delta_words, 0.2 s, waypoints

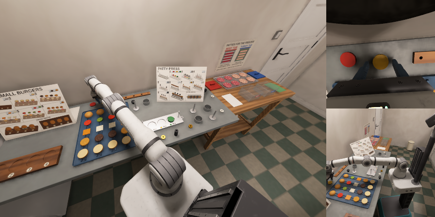R -524 661 705, -4 99 12, 94 0 34, 68. Base. Head -43 47. Camera 690, 0 73 68, 100 0 0

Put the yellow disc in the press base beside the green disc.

R right 1 down 9 tipaway 0 B500500500
